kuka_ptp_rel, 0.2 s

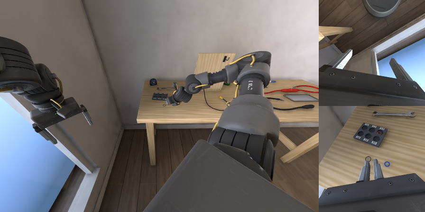R joints -24 105 3 121 -35 -36 -48, 497 -563 58, 66 -26 -70, -30 -95 6, 12. L joints 137 -12 -136 84 -35 50 -167, 527 -19 192, 0 0 -100, 0 100 0, 110. Torso joints 661. Camera 110 -62 519, 54 -56 -62, -72 -70 0

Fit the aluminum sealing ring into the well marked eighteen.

R: PTP_REL {A1 0.19, A2 -0.45, A3 -0.41, A4 1.08, A5 -0.17, A6 -1.13, A7 0.21}
